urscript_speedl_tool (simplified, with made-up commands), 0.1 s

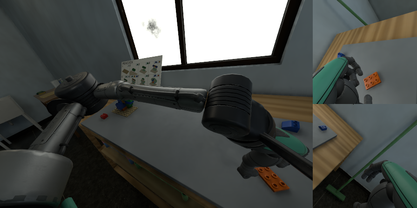R 482 123 -135, 0 100 0, 47 0 88, 54, tips 15 12 124, 24 81 126, 7 81 125, -10 40 66, -21 39 59. L 176 287 120, -2 100 0, -99 -2 -16, 29, tips 16 -16 107, 16 -77 108, 6 -44 74, -10 -40 66, -22 -39 60. Base. Head 35 12. Camera 344, -11 50 86, 97 22 0

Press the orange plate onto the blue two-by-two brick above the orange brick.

right: speedl(in_tool([0.000, 0.000, 0.000, 0.00, 0.00, 0.00]), a=5)
right: rq_move(110)
right: set_thumb([0.000, 0.000, 0.000])
right: set_index([0.000, 0.000, 0.000])
right: set_middle([0.000, 0.000, 0.000])
right: set_ring([0.000, 0.000, 0.000])
right: set_little([0.000, 0.000, 0.000])
left: speedl(in_tool([0.037, -0.035, 0.007, 0.03, -0.02, 0.20]), a=5)
left: rq_move(178)
left: set_thumb([0.000, 0.000, 0.000])
left: set_index([0.000, 0.000, 0.000])
left: set_middle([0.000, 0.000, 0.000])
left: set_ring([0.000, 0.000, 0.000])
left: set_little([0.000, 0.000, 0.000])
set_base([0.000, 0.000, 0.00])
set_head([0.00, 0.00])
